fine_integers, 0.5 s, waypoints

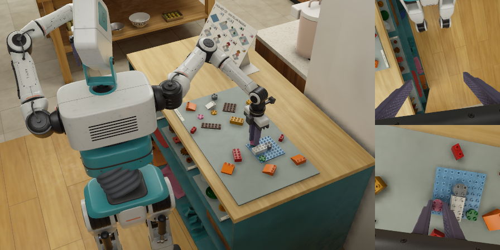R 36 -614 840, 0 0 -100, -99 -14 0, 24. L 440 -6 1171, 0 0 -100, 0 100 0, 128. Base. Camera -1179 69 2165, 71 -22 -67, -32 -95 -3
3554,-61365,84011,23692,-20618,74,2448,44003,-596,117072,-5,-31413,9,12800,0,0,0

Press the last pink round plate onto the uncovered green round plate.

3555,-61374,84201,23697,-20634,44,3548,44008,-710,117134,-14,-31415,7,12800,81,5,4
